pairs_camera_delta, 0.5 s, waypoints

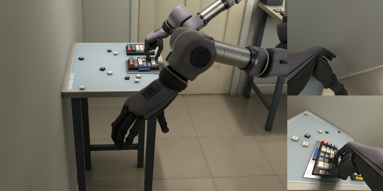R 41 -173 1573, -4 86 51, -96 -16 21, 6, tips 14 31 124, 22 61 126, 5 44 63, -12 42 56, -28 39 51. L -5 85 807, -4 86 51, 94 -15 32, 96, tips 15 12 123, 26 -105 124, 5 -106 125, -16 -106 122, -40 -102 103. Base. Camera 700, 4 -86 -51

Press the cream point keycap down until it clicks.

R: position x=-3 y=-6 z=-2 rotation rx=+0.1 ry=-1.2 rz=+1.2 grip=+13 thumb thumb_x=+0 thumb_y=-8 thumb_z=+0 index index_x=+1 index_y=+9 index_z=+0 middle middle_x=+0 middle_y=+0 middle_z=+7 ring ring_x=+0 ring_y=-2 ring_z=+6 little little_x=+1 little_y=-2 little_z=+6 | base forward=+0 left=+0 turn_left=+0.0
